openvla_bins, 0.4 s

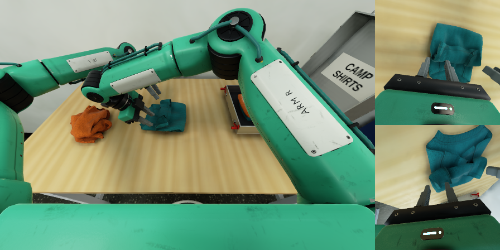R -157 -26 527, 48 41 78, 1 -89 46, 38. L -153 -156 638, 48 65 59, -5 69 -72, 39. Base. Head 0 50. Camera 480, 0 -64 -77

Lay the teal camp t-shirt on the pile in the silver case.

127 118 114 141 126 175 98 126 116 116 111 84 120 99 128 128 128 128 128
